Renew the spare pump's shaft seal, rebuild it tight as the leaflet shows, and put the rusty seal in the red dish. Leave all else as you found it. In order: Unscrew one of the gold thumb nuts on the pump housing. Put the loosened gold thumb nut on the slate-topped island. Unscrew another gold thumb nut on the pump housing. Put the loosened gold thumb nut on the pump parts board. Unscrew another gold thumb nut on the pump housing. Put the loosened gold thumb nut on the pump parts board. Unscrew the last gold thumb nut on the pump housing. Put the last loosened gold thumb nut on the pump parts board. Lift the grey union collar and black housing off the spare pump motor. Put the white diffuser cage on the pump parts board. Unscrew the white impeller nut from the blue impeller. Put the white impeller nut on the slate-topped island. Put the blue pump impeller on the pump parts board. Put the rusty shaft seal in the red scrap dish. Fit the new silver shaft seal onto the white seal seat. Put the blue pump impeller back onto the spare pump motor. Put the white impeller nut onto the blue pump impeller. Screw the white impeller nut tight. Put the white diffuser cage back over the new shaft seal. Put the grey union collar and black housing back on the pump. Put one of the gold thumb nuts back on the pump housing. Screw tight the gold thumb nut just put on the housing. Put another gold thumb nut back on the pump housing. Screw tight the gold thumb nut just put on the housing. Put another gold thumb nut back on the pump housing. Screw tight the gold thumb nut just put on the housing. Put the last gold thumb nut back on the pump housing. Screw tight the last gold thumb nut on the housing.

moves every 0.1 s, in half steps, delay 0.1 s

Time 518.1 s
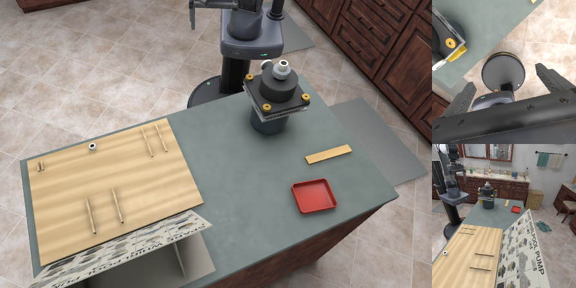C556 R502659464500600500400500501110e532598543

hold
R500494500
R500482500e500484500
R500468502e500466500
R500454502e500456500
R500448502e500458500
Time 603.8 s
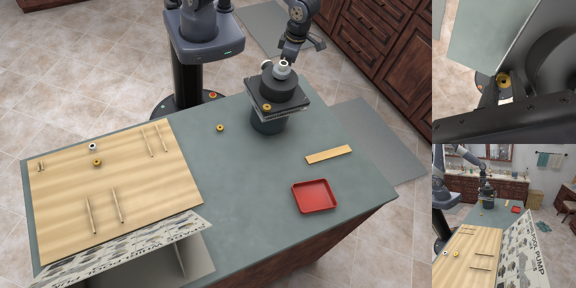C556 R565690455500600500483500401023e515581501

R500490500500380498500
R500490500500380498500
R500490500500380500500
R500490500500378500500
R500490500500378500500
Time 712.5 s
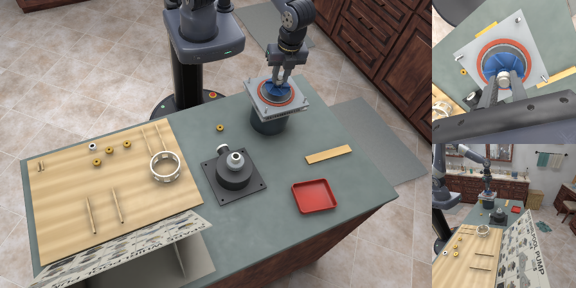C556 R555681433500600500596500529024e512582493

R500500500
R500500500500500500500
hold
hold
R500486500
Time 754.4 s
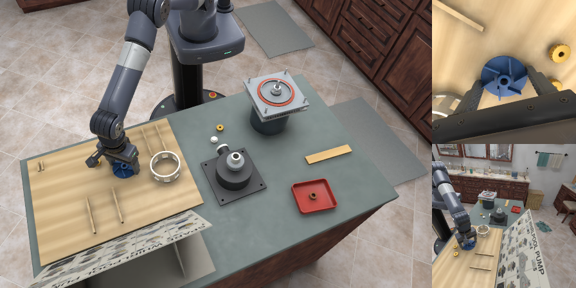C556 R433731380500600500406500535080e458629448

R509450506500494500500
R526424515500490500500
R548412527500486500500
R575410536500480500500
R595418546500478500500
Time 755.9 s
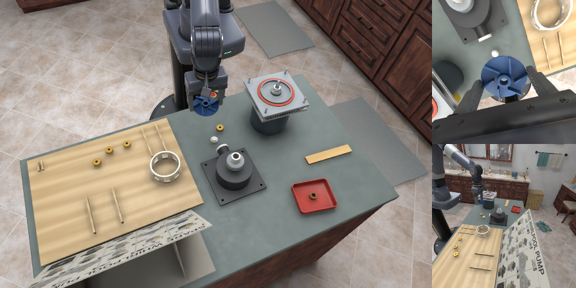C556 R501685411500600500406500466080e491584482

R620458545500468500500
R621458547500470498500
R619464547500472498500
R621470547500476498500
R614478544502480498500
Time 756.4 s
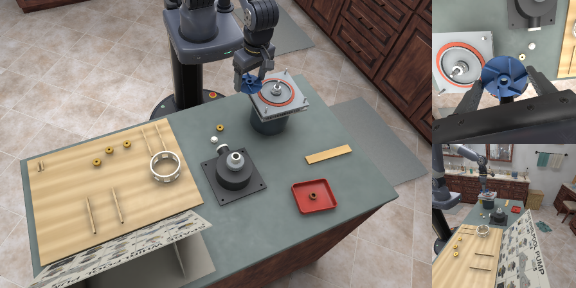C556 R533675424500600499419499441080e501580494

R604482542502482498500
R579490533500486500500
R553494522500492500500
R526496511
hold
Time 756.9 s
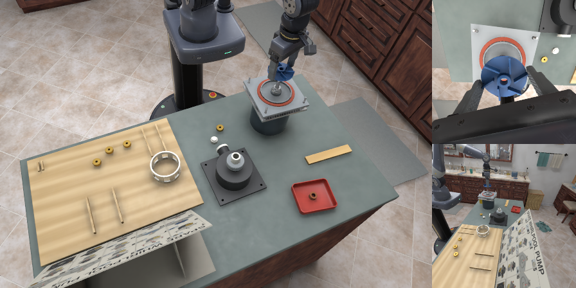C556 R555672433499600500427500432080e510581496

R498500500
hold
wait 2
R496498501
R494500501
hold
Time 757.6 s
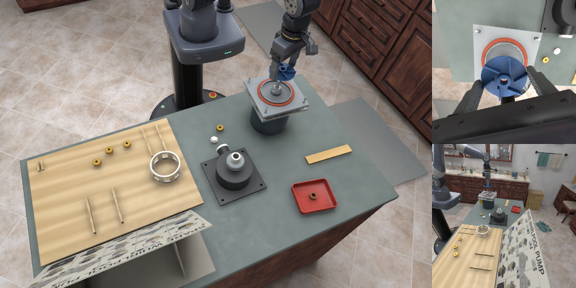C556 R555672433500600500427500432080e509581496

hold
hold
R498516502
R500534502
R500542500
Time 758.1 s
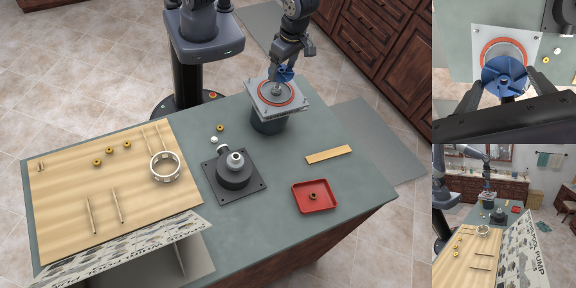C556 R555676433500600500427500432080e510581495

R498540500
R498532500
R498526502
R498522502
R498520502
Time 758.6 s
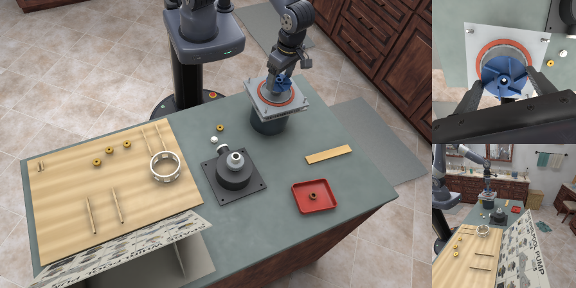C556 R555684433500600500427500432080e512583493

R498520500
R500518500
R500512502
hold
hold
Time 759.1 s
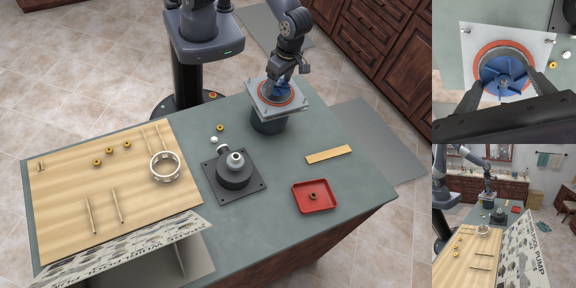C556 R555688433500600500427500432080e513584491

R498500502
R498500500500498500516
hold
R498498502
hold
hold
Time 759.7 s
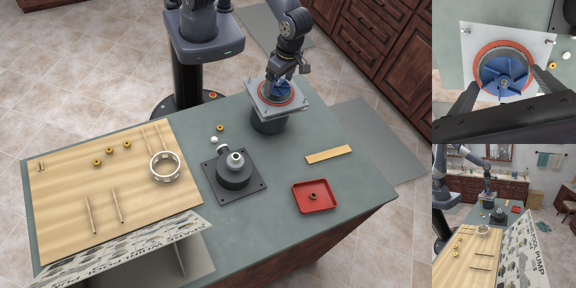C556 R555688433500600500428500431096e513584491

hold
R498480500
R498458500
R492440500500504498500
R482434499500506498495
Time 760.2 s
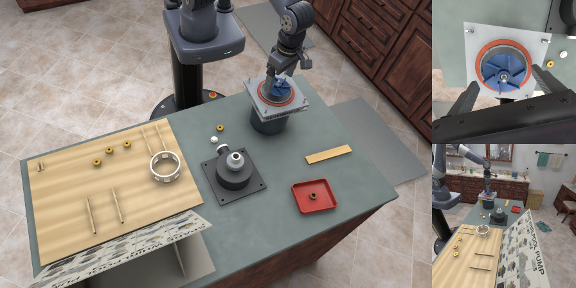C556 R555680432500600500427500432096e511582494

R448440494500510500500
R413450486500516500500
R390484477500522500495
R383522472500526500500
R394556468500528502495
